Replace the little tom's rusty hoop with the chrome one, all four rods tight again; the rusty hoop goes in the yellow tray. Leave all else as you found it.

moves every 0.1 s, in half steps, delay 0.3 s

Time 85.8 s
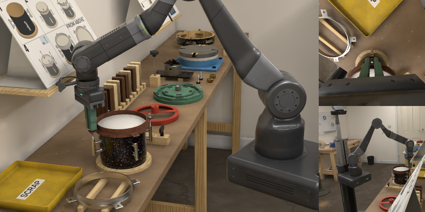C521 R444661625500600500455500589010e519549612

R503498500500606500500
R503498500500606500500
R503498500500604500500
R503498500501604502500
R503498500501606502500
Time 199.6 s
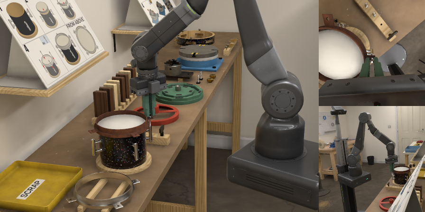C521 R488660648500600500588500548010e545533622

R503498500501606502500
R503498500500606500500
R501500502498598501500
R500500500500562500500
R503500500500524500500
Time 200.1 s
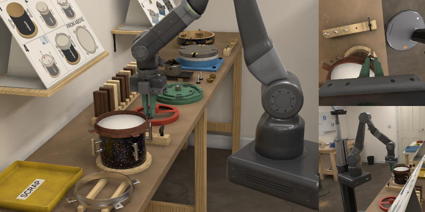C521 R488660648500600501589500454010e545533622

hold
R503498500500498500490
hold
hold
hold
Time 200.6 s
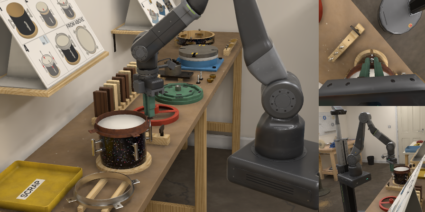C521 R488660648500600500557500418010e545534622

hold
hold
R502500499501494502500
R502500499501458502500
R502500499500418500500
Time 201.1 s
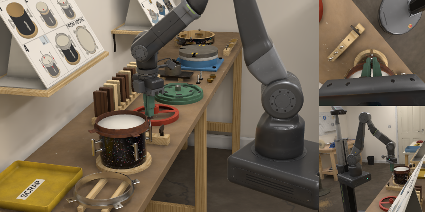C521 R488660648501600500558500419004e545533622

R502500499500398500500
R502500499500394500500
R502500499499394498500
R502498499499394498500
R502500499500394500500
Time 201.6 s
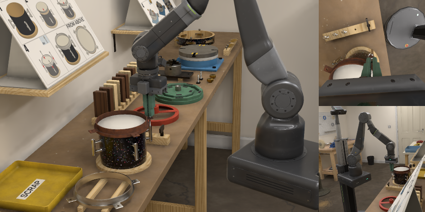C521 R488660648500600501594500466004e545533622

R502500499498394501500
R502500499500394500500
R502498499500396500500
R502500499500396500500
R502500499500394500500
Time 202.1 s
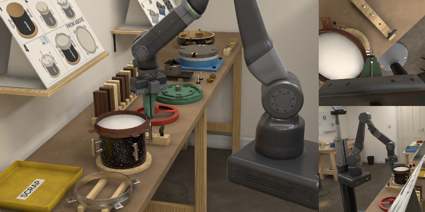C521 R488660648500600500581500559004e545533622

R502500499500394500500
R502498499500394500500
R502500499500394500500
R502500499500394500500
R502500499500394500500
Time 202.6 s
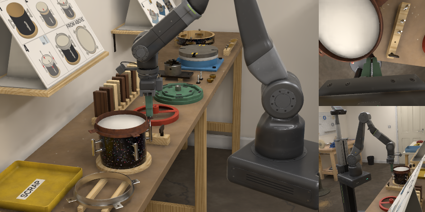C521 R488660648500600500496500600004e545533622

R502498499500394500500
R502500499500396500500
R502500499500396500500
R502500499500394500500
R502498499500394500500
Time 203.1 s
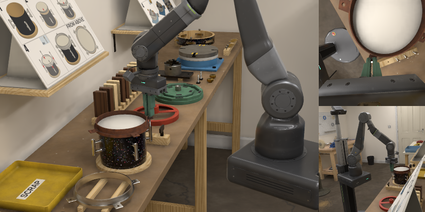C521 R488660648500600500414500552004e545533622

R502500499500394500500
R502500499500402500510
R502500499500438500506
R502500499500476500500
hold
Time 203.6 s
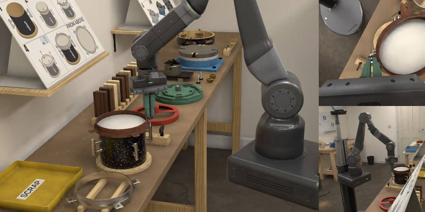C521 R488660648500600500409500458004e545533622

hold
hold
hold
R501498502
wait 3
R503498500500544500500
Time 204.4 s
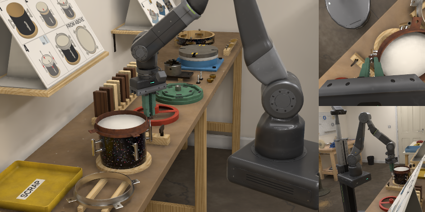C521 R488660648500600500418500442010e545533622

R503498500500588500500
R503500500500604500500
R502500499500606500500
R502500499500606500500
R503498500500606500500
R503498500500606500500
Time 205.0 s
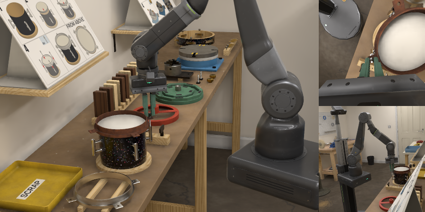C521 R488660648500600500401500489010e545533622

R501498502500606500500
R500500500500604500500
R502500499500604500500
R503500500500606500500
R503498500500606500500
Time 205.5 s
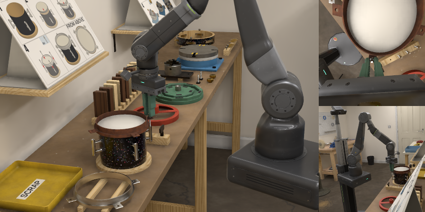C521 R488660648500600500436500577010e545533622

R503498500500606500500
R502498499500606500500
R500500500500606500500
R501500502500606500500
R503500500500606500500
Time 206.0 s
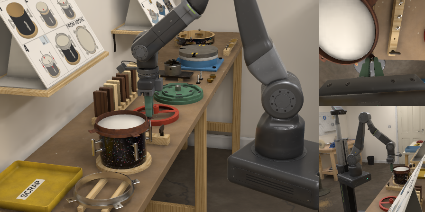C521 R488660648500600500528500596010e545533622

R503498500500604500500
R502498499500604500500
R503498500500606500500
R503500500500606500500
R503500500500606500500
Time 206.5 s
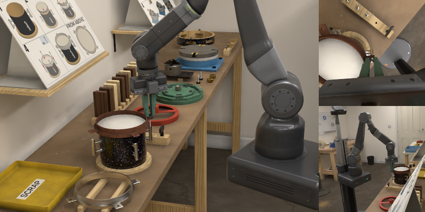C521 R488660648500600500595500530010e545533622

R500498500500606500500
R500498500501598502500
R503500500501562502500
R503500500500522500500
hold
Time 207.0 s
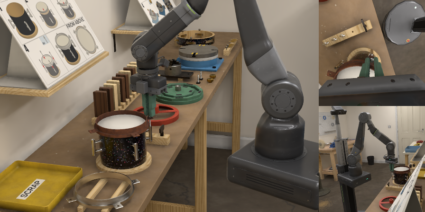C521 R488660648500600500578500437010e545533622

R502498499500500500490
hold
hold
hold
hold
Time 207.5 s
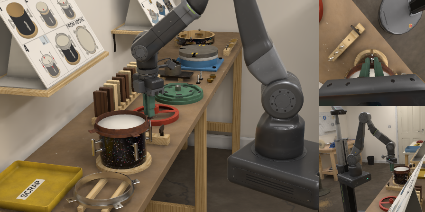C521 R488660648500600500558500418010e545533622

R503500500
R503500500500492500500
R503500500500456500500
R503500500500418500500
R503500500500398500500
R503500500500394500500
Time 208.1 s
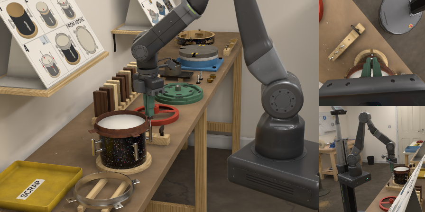C521 R488660648500600500559500420004e545533622

R503500500500394500500
R503500500500396500500
R501500502500396500500
R501500502500394500500
R501500502500394500500
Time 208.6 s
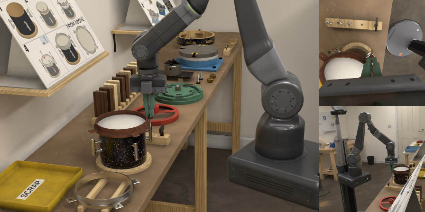C521 R488660648500600500600500495004e545533622

R500500500500394500500
R500500500500394500500
R500500500500394500500
R500500500500394500500
R500500500500394500500
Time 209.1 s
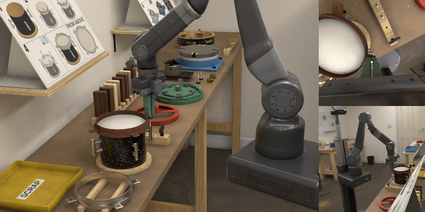C521 R488660648500600500560500580004e545533622

R500500500500394500500
R500500500500396500500
R502500499500396500500
R502500499500394500500
R502500499500394500500
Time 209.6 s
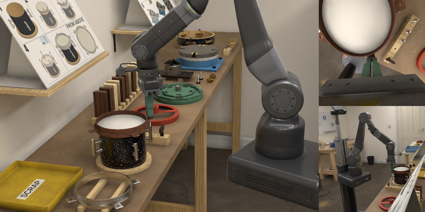C521 R488660648500600500467500594004e545533622

R502500499500394500500
R502500499498394501500
R502500499498394501500
R502500499500394500500
R502500499500402500510
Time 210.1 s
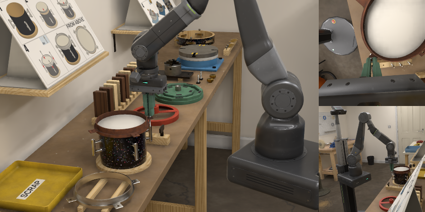C521 R488660648500600500403500525004e545533622

R502500499500438500506
hold
hold
hold
hold
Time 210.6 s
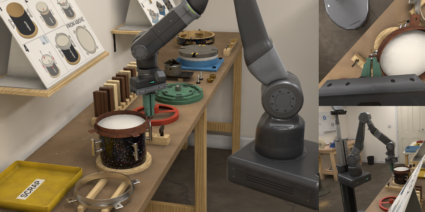C521 R488660648500600500417500444004e545533622

R503498500500506500500
R503498500500542500500
R503498500500584500500
R501498502500602500500
R501498502500606500500
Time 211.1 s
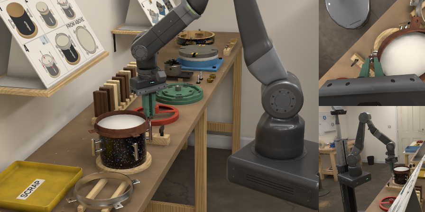C521 R488660648500600500417500444010e545533622

R502500499500606500500
R502500499501606502500
R503500500501606502500
R503498500500606500500
R500498500500604500500
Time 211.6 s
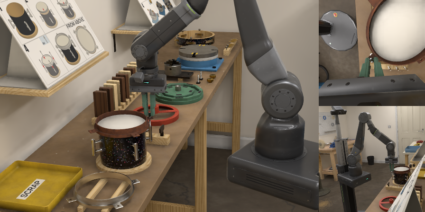C521 R488660648500600500404501528010e545533622

R500500500500604500500
R503500500500606500500
R503498500498606501500
R503498500498606501500
R503500500500606500500
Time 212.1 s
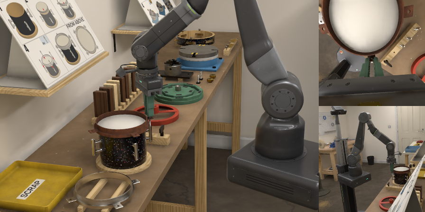C521 R488660648500600500470500595010e545533622

R500500500500606500500
R500498500500598500500
R503498500500562500500
hold
hold
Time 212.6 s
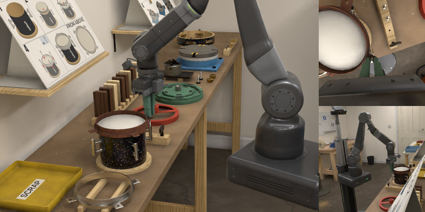C521 R488660648500600500563500578010e545533622

R500500500500500500490
hold
hold
R503498500
hold
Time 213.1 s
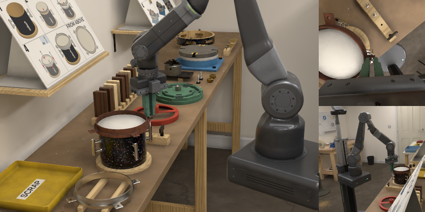C521 R488660648500600500582500558010e545533622

hold
hold
hold
R502498499500456500500
R502498499500412500500
R502498499500396500500
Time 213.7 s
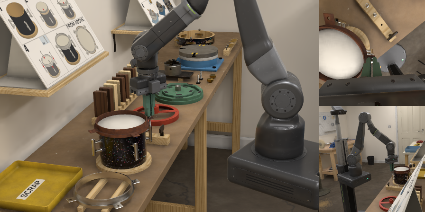C521 R488660648500600500582500558004e545533622

R502498499500396500500
R503498500500396500500
R503498500500394500500
R503498500500394500500
R503498500500394500500
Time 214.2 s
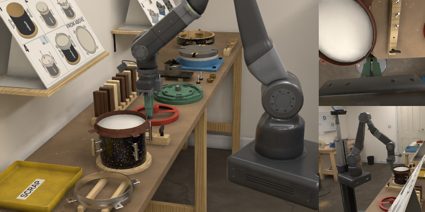C521 R488660648500600500515500599004e545533622

R503498500500394500500
R503498500500396500500
R503498500500396500500
R503498500500394500500
R503498500500394500500
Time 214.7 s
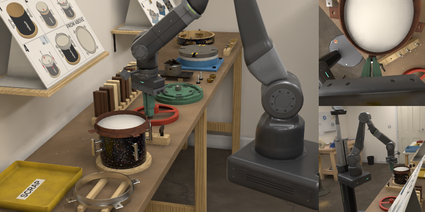C521 R488660648500600500426500568004e545533622

R503498500500402500500
R500494500500438500500
R500492500
R503494500500496500500
hold
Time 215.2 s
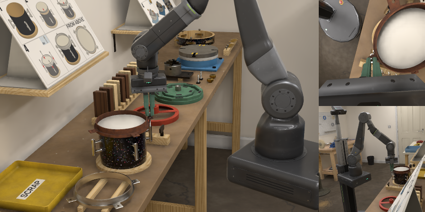C521 R488660648500600500402500483004e545533622

hold
hold
R502484499
R502470499
R503456500
R501448504500502500500
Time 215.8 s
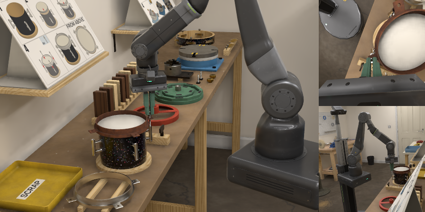C521 R488659648501600500402501478004e546533622

R499442517500510500500
R496446532500520500500
R492468559500524500500
R488490581500526500500
R486506591500528500500
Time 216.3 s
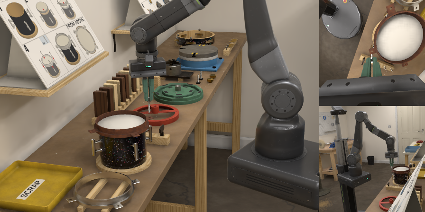C521 R487646650500600500401500483004e553530621

R487518587500528500500
R492546562500526500500
R496572535503526500500
R500584513503524500500
R503580503501520502500
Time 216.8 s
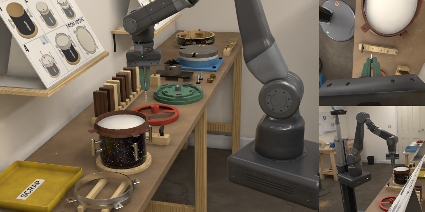C521 R484646671500600499400500508004e548533629

R502570499501516502500
R502560499500514500500
R503544497500508500500
R504530499
R503520497
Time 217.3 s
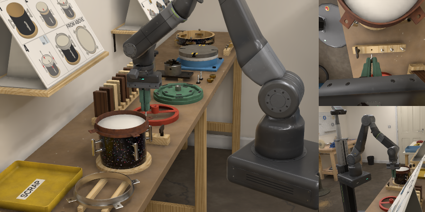C521 R484667674500600500404500527004e535540636

R502514499
R502508499
hold
hold
hold
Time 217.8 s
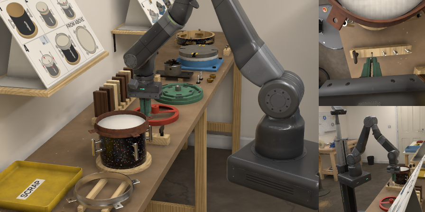C521 R484674674500600500404500529004e530543638

R501500502
R501504502
R503508500
R502510499
R502510499
R503510500
R504510499
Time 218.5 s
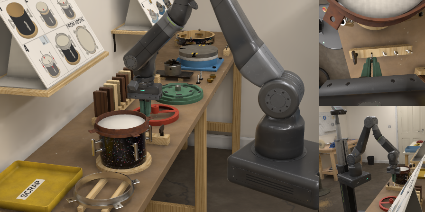C521 R484675674500600500404500529004e529544638

R502498499
hold
hold
R503498500
hold
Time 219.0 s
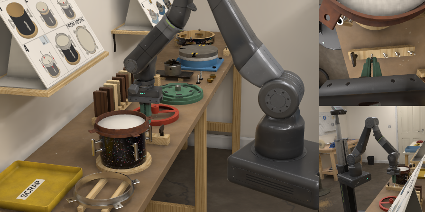C521 R484678674500600500404500529004e528545639

hold
R503494500
R503488500
R502486499
R502486499
hold
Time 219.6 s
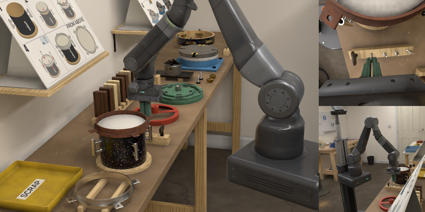C521 R484676674500600500404500529004e528545639

hold
hold
R503500500
R503504500
R502508499
R502510499
